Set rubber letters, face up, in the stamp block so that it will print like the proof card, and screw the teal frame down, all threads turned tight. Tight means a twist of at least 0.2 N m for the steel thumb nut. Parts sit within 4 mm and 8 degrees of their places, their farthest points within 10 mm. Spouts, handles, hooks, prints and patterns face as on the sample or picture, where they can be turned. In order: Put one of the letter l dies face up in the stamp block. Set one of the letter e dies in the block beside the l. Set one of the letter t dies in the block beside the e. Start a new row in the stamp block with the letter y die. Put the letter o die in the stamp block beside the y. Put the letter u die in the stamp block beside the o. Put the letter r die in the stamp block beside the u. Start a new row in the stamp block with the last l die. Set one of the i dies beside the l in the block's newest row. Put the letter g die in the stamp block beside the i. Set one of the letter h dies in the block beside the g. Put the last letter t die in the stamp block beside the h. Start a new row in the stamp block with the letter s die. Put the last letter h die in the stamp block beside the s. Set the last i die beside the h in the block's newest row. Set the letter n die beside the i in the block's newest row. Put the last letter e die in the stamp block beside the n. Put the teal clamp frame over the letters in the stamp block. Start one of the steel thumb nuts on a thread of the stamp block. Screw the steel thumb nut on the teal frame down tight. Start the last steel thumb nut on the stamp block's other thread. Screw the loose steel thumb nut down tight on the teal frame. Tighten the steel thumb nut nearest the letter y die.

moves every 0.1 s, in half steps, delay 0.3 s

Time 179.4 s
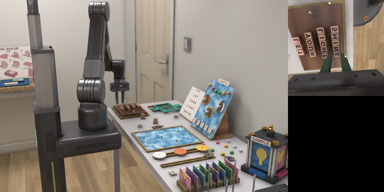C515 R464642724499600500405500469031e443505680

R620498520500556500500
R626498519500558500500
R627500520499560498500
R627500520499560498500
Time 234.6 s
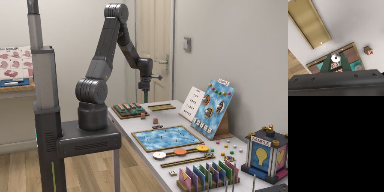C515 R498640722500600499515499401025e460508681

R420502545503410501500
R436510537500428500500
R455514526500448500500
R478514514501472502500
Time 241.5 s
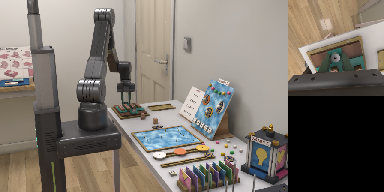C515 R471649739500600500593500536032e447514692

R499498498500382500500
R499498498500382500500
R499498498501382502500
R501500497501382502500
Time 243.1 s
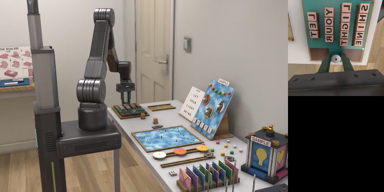C515 R470649738500600499430500428032e447514692

R502498499500382500500
R499498498502382499500
R499500498500382500500
R499498498500410500469
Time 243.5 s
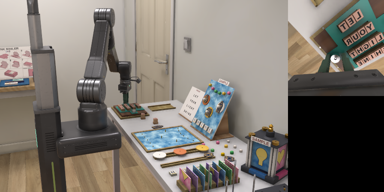C515 R471649738500600499513500401032e447514692

R500498500500456500500
hold
hold
hold
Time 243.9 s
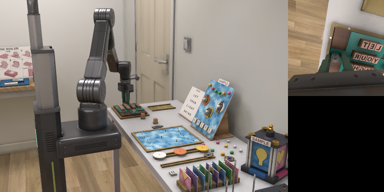C515 R471649738500600500569500427032e447514692

hold
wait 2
R502500495500526500500
R502500495500556500500
R502500495500586500500
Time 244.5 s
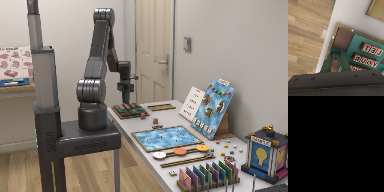C515 R470649739500600500570500429024e447514692

R502500495500608500500
R502500495500618500500
R502500495500622500500
R502500495500622500500
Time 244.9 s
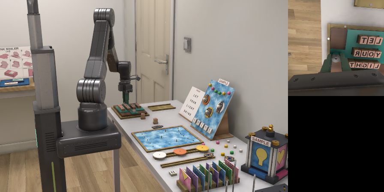C515 R470649739500600500529500404024e447514692

R502500495500620500500
R502500495500620500500
R502500495500620500500
R502500495498620501500
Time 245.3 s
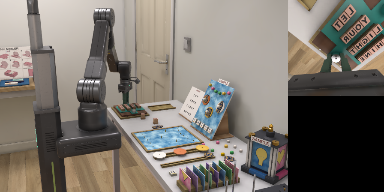C515 R470649739500600500435500424024e447513692

R502500495498622501500
R502500495498622501500
R502500495498620501500
R502500495498620501500
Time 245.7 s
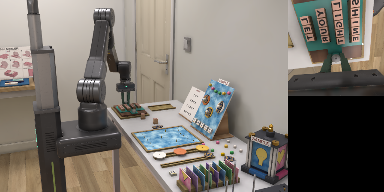C515 R470649739500600500400500504024e447513692

R502500495500620500500
R502500495500620500500
R502500495498622501500
R502500495498622501500
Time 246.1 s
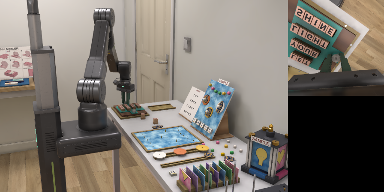C515 R470649739500600501440499580024e447513692

R502500495500620500500
R502500495500620500500
R502500495498622501500
R502500495498622501500
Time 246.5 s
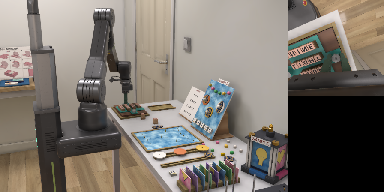C515 R470649739500600500515500599024e447513692

R502500495498616501500
R502500495497596499500
R502500495497570499500
R502500495500540500500
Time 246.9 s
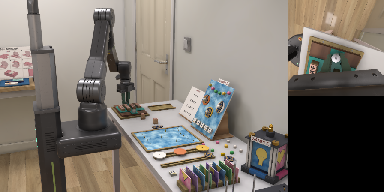C515 R470649739500600501591500541024e447514692

hold
hold
R502500495500502500510
R502500495500502500508
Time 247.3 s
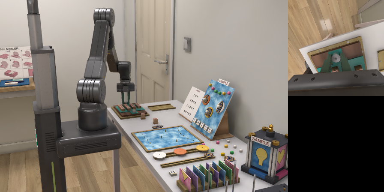C515 R470649739500600501600500509024e447514692

hold
hold
hold
hold
R499498498500492500500
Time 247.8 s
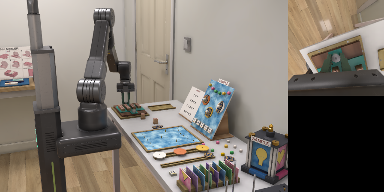C515 R470649738500600500600500509032e447513692

R499498498500450500500
R500498500500406500500
R500498500500388500500
R499498498500384500500
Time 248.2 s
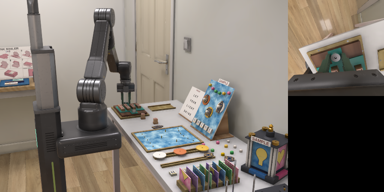C515 R471649738500600500597500525032e447513692

R501498497500382500500
R501500497500380500500
R499500498500382500500
R499498498500382500500
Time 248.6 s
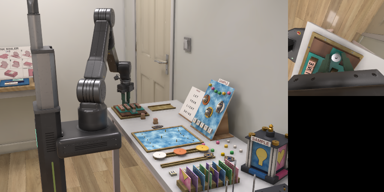C515 R471649738500600500543500590032e447514692

R499498498500382500500
R501498497500382500500
R501498497500382500500
R499498498500382500500
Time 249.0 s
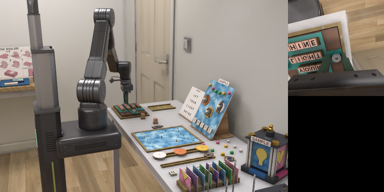C515 R470649738500600500447500585032e447514692

R499498498500382500500
R499500498500382500500
R501500497500382500500
R501498497500382500500
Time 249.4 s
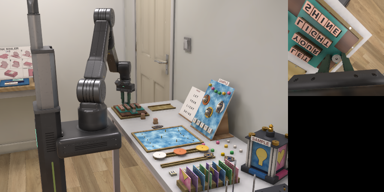C515 R470649738500600500401500511032e447513692

R500498500500382500500
R500498500500382500500
R499498498500382500500
R501498497500382500500
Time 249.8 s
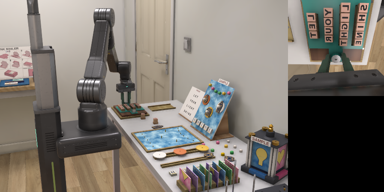C515 R471649738500600500422500438032e447514692

R501498497500382500500
R499498498500382500500
R499498498500382500500
R499500498500390500469
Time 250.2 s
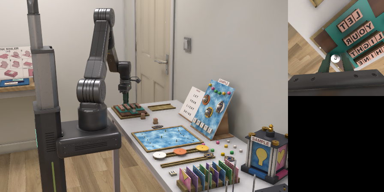C515 R471649738500600500511500401032e447513692

R501500497500432500500
R501498497500476500500
hold
hold
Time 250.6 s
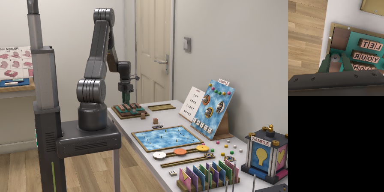C515 R470649739500600500567500426026e447514692

hold
R502498495500550500500
R502498495500600500500
R502498495500618500500
R502498495500620500500
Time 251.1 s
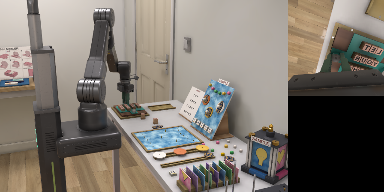C515 R470649739500600500558500418024e447514692

R502498495500620500500
R502498495500622500500
R502498495500622500500
R502498495500620500500
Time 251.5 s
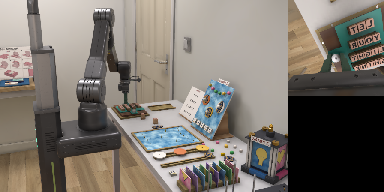C515 R470649739500600500474500404024e447514692

R502498495500620500500
R502498495500622500500
R502498495498622501500
R502498495498620501500
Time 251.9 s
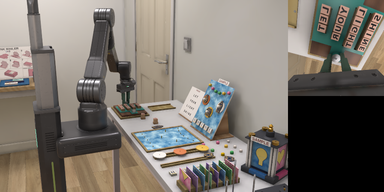C515 R470649739500600500408500460024e447514692

R502498495498620501500
R502498495498622501500
R502498495500622500500
R502498495499620498500
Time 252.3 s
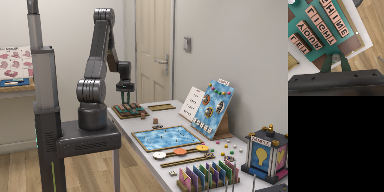C515 R470649739500600500412500547024e447514692

R502498495498620501500
R502498495498622501500
R502498495499622498500
R502498495499620498500
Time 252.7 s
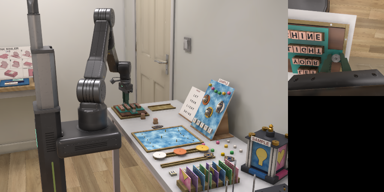C515 R470649739499600500482500598024e447514692

R502498495498620501500
R502498495498622501500
R502498495499622498500
R502498495499612498500
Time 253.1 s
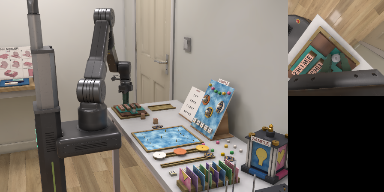C515 R470649739500600500556500583024e447514692

R502498495500570500500
R502498495498526501500
hold
hold
